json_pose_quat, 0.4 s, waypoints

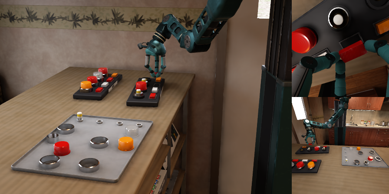R 319 -453 935, 2 0 -100, -92 -39 -1, 33, tips 0 -10 153, 48 28 152, -9 5 153. Base. Camera 390 1317 1405, -1 -95 -31, -100 2 -1
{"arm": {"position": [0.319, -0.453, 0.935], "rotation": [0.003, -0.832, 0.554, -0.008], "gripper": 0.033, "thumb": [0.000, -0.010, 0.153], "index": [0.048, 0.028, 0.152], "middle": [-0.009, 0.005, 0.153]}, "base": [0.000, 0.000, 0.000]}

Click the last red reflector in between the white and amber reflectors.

{"arm": {"position": [0.316, -0.455, 0.902], "rotation": [0.000, -0.833, 0.554, -0.008], "gripper": 0.019, "thumb": [0.000, -0.009, 0.153], "index": [0.044, 0.026, 0.152], "middle": [-0.007, 0.004, 0.152]}}
